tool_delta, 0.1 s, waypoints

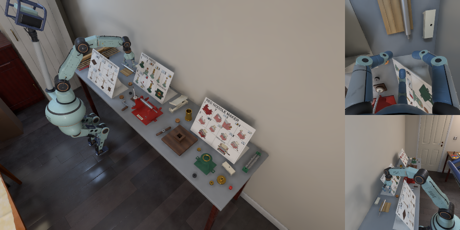R -409 1240 1696, 0 99 13, 100 -2 9, 50, tips 0 -33 147, 28 16 147, -29 16 147. Base. Camera 1396, -1 76 65, 100 2 0

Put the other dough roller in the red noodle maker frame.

R575482554504492447500i500500500m500500500 B500500500
